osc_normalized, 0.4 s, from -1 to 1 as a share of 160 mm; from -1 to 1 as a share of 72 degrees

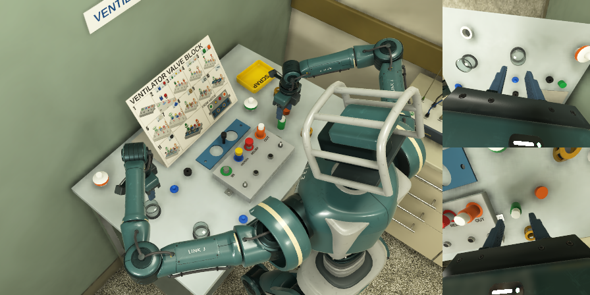R 471 -215 95, 1 0 -100, 25 -97 1, 52. L 445 382 153, 0 0 -100, 99 12 0, 39. Base. Camera -213 564 1299, 47 -33 -82, -59 -81 -1

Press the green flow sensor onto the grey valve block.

[0.000, 0.000, 0.000, 0.000, 0.000, 0.000, 0.05, -0.005, 0.092, -0.015, 0.002, 0.006, 0.004, 0.30, 0.000, 0.000, 0.000]
